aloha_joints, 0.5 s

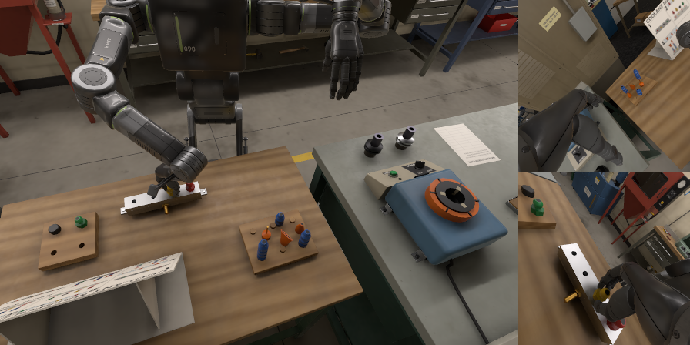R joints 82 8 -106 64 -82 108 12, 442 -99 899, 0 0 -100, -70 -71 0, 20, tips 16 30 124, 24 65 125, 5 64 125, -10 43 56, -22 42 51. L joints 106 86 -66 128 91 -93 41, 335 351 1223, 0 0 -100, -100 0 0, 96, tips 15 12 123, 21 -106 124, 4 -106 125, -13 -107 122, -28 -104 102. Torso joints 361. Base. Camera 967 97 1640, -62 9 -78, 7 100 6
[1.847, 1.501, -1.146, 2.228, 1.582, -1.628, 0.721, 1.00, 0.015, 0.012, 0.123, 0.021, -0.106, 0.124, 0.004, -0.106, 0.125, -0.013, -0.107, 0.122, -0.028, -0.104, 0.102, 1.436, 0.134, -1.846, 1.125, -1.435, 1.877, 0.218, 0.21, 0.016, 0.030, 0.124, 0.024, 0.065, 0.125, 0.005, 0.064, 0.125, -0.010, 0.043, 0.056, -0.022, 0.042, 0.051, 0.361, 0.000, 0.000, 0.000]

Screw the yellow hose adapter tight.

[1.846, 1.502, -1.146, 2.227, 1.583, -1.627, 0.719, 1.00, 0.015, 0.012, 0.123, 0.021, -0.106, 0.124, 0.004, -0.106, 0.125, -0.013, -0.107, 0.122, -0.028, -0.104, 0.102, 1.343, 0.323, -1.644, 1.052, -1.124, 1.653, 1.045, 0.05, 0.017, 0.052, 0.116, 0.022, 0.053, 0.121, 0.005, 0.052, 0.120, -0.011, 0.043, 0.056, -0.021, 0.041, 0.051, 0.361, 0.000, 0.000, 0.000]
